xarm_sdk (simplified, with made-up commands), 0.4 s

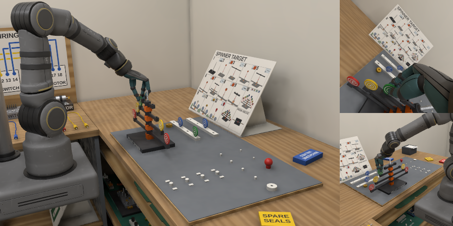R 412 188 156, 2 0 -100, 99 -12 2, 1, tips 13 32 105, 20 45 106, 6 46 106. Base. Camera -5 -1045 487, 38 88 -29, 91 -41 -4
arm.set_servo_cartesian([411.9, 187.7, 155.8, 178.7, -0.2, 82.9])
arm.set_gripper_position(6)
arm.move_thumb(12.5, 32.3, 104.7)
arm.move_index(20.3, 44.8, 106.4)
arm.move_middle(5.5, 46.1, 105.5)
base.move(0.0, 0.0, 0.0)

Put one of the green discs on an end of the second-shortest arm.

arm.set_gripper_position(66)
arm.move_thumb(12.3, 28.6, 104.9)
arm.move_index(19.9, 51.1, 107.1)
arm.move_middle(5.8, 49.2, 105.5)
